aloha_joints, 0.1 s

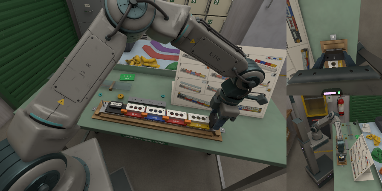R joints 64 51 -51 88 43 61 4, 5 -569 62, 0 0 -100, -77 63 0, 58. Torso joints 496. Base. Camera -132 -162 509, 62 -35 -71, -48 -88 1
[1.115, 0.889, -0.885, 1.543, 0.753, 1.072, 0.069, 0.52, 0.496, 0.000, 0.000, 0.000]

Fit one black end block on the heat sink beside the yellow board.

[1.118, 0.895, -0.878, 1.551, 0.759, 1.059, 0.063, 0.42, 0.496, 0.000, 0.000, 0.000]
